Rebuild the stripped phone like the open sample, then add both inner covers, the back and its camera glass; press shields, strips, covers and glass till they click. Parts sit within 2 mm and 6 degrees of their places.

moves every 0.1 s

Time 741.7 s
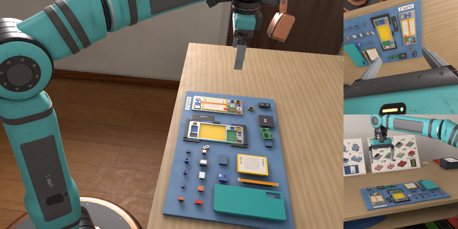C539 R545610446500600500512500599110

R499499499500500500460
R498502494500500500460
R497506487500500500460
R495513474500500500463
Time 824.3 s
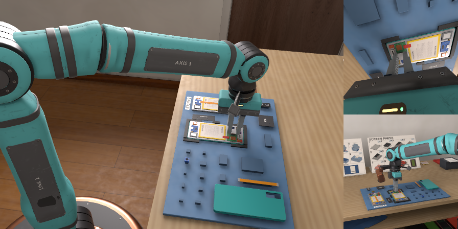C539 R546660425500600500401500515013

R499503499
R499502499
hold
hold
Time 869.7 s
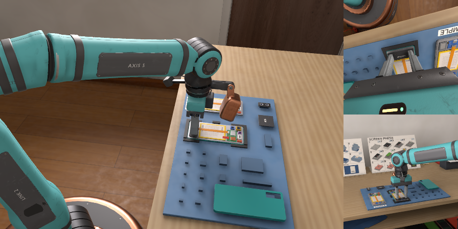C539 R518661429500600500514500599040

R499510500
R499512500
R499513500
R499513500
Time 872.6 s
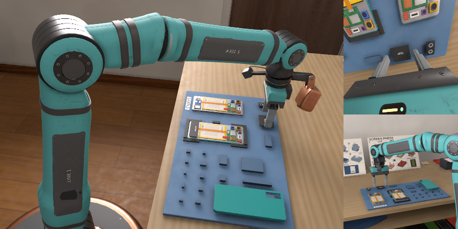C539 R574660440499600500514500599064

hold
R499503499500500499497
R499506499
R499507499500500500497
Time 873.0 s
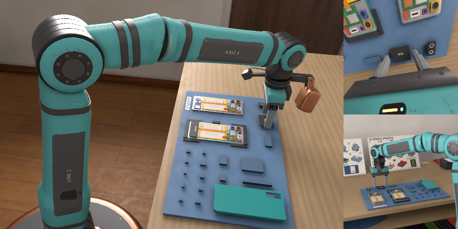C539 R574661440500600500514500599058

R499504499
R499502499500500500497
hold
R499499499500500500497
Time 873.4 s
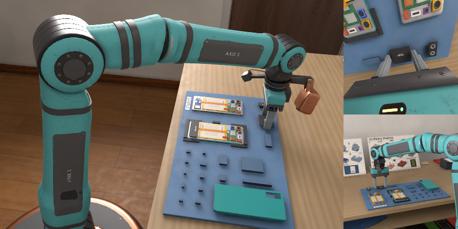C539 R574662440500600500514500599052

hold
R499498499500500500497
hold
R499499499500500500497
R499499499
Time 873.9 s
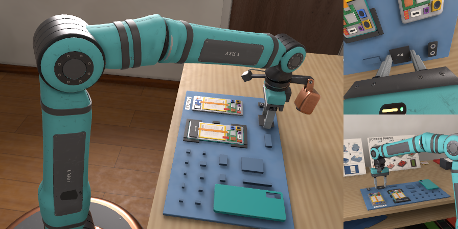C539 R574662440500600500514500599050

R499496499
R499490499
R495486497
R488485493
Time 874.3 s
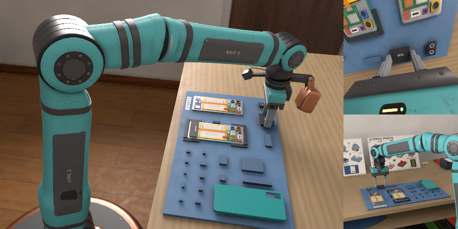C539 R574660440499600500514500599050

R476487485
R463491477
R454495470
R450498468
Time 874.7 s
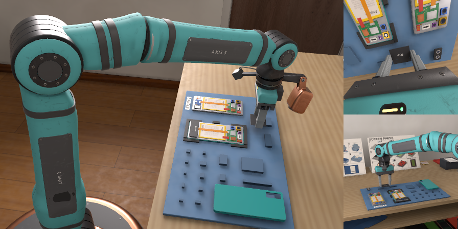C539 R564657433500600500514500599050

R452501469
R458503474
R468505480
R480506487500500500500
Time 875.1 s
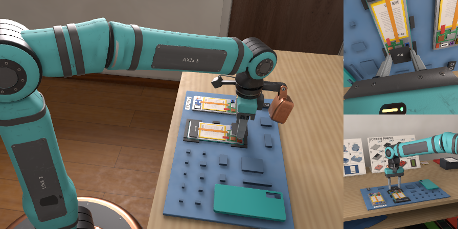C539 R549658424500600500514500599050

R489505493
hold
hold
hold
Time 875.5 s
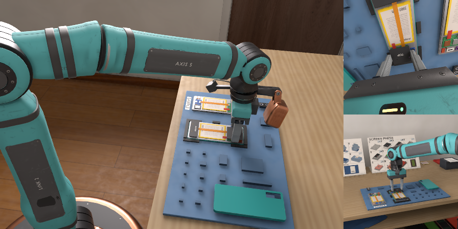C539 R547660423500600500514500599050

R499501499
R499502499
R499503499
R499503500
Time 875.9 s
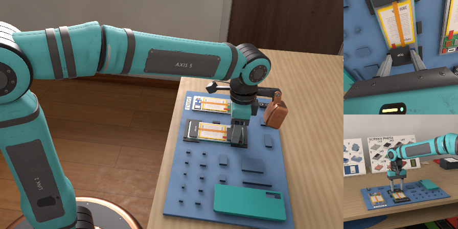C539 R547661423500600500514500599050

hold
hold
hold
hold
R499499499500500500504
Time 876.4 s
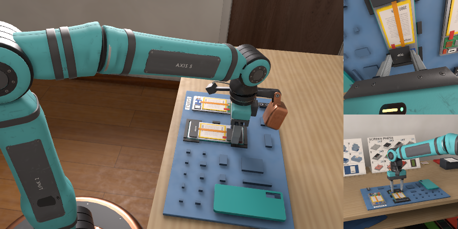C539 R547661423500600500514500599050

hold
hold
hold
R499497500
R499495500
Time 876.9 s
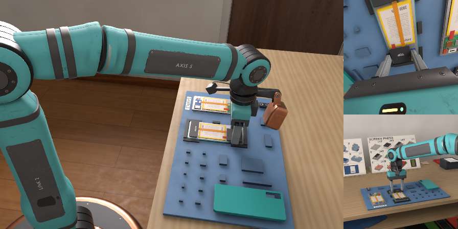C539 R547661423500600500514500599054

R499494499
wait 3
R499499500
hold
hold
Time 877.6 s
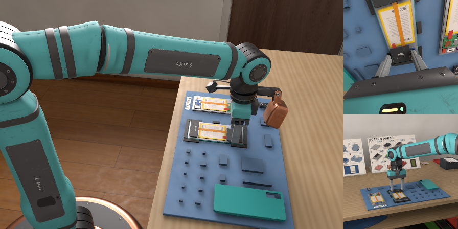C539 R547660423500600500514500599054

hold
R499499500500500500467
hold
hold
hold
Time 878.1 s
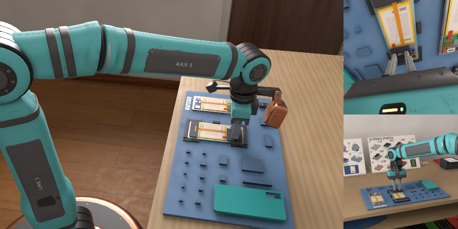C539 R547660423499600500514500599021

hold
R499500499
R499503499
R499507500
R499509500
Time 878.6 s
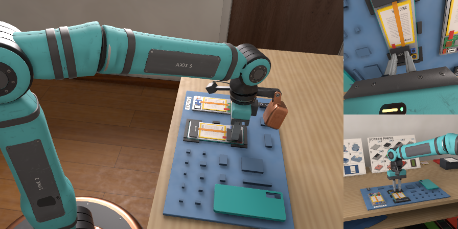C539 R547661423500600500514500599021

R499512500
R499513500500500500500
hold
R499508500
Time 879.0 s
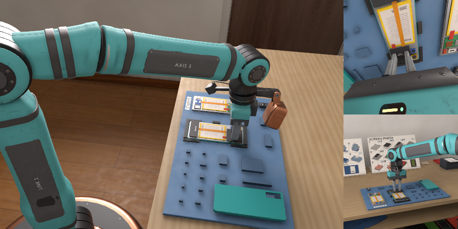C539 R547661423501600500514500599021

R499498500
R498493500
hold
hold
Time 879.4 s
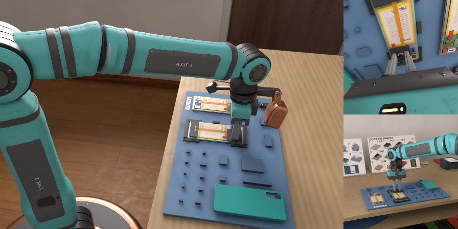C539 R547661423500600499514501599021

hold
hold
hold
R500493490500500500540
R500489478500500500540
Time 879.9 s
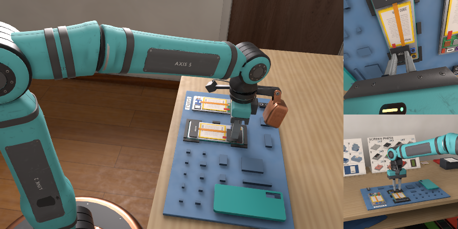C539 R546659422500600500514500599027

R499490460500500500540
R499494447500500500540
R499498438500500500526
R499498434
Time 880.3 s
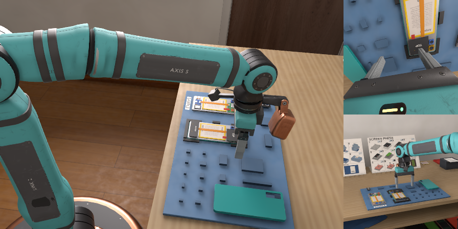C539 R547657407500600500514500599091

R498499433
R498499433
R499499433
R499499434
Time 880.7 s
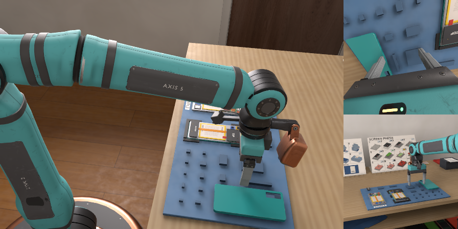C539 R546657385500600501514499599091

R499501441
R499504452
R499505467
R499505480
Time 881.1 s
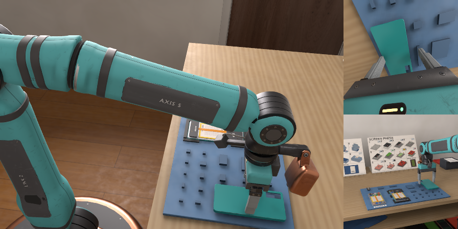C539 R546658367500600501514499599091

R499503490
hold
hold
hold
hold
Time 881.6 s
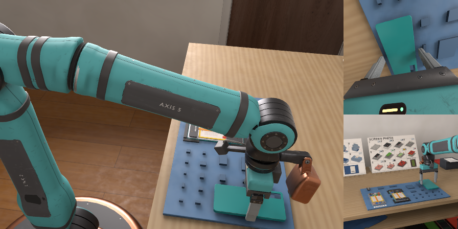C539 R546659365500600500514500599091

hold
R499499501
hold
R499499501
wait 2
R499501500500501500497
R499503500
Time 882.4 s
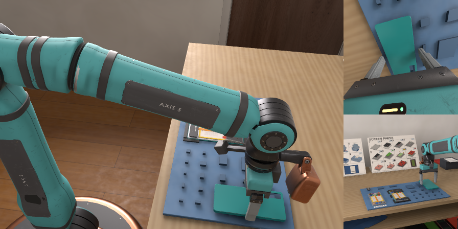C539 R546659365500600500515500599088

R500504500
R500503500500500500497
hold
R499500500500500499497
